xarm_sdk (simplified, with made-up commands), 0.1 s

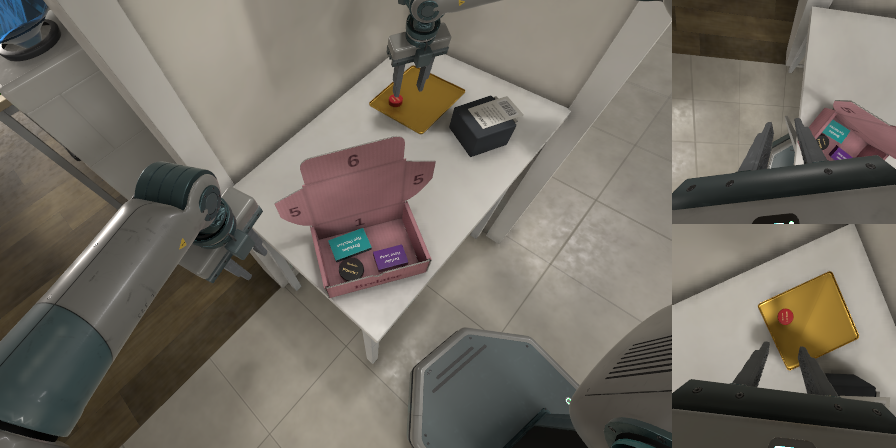R 787 -227 916, 19 -8 -98, -38 -93 0, 54. L 578 341 983, 9 -4 -99, 40 -91 8, 40. Base. Camera 267 304 1539, 44 -20 -88, -58 -81 -10
right.set_servo_cartesian([786.8, -226.5, 915.7, -179.9, -11.9, -22.3])
right.set_gripper_position(357)
left.set_servo_cartesian([578.5, 340.6, 982.7, 175.6, -3.9, 24.2])
left.set_gripper_position(265)
base.move(0.0, 0.0, 0.0)

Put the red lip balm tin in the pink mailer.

right.set_servo_cartesian([839.9, -245.9, 896.5, -179.9, -12.9, -22.3])
left.set_servo_cartesian([578.5, 340.7, 982.7, 175.6, -3.8, 24.2])
base.move(-0.1, 0.0, 0.0)
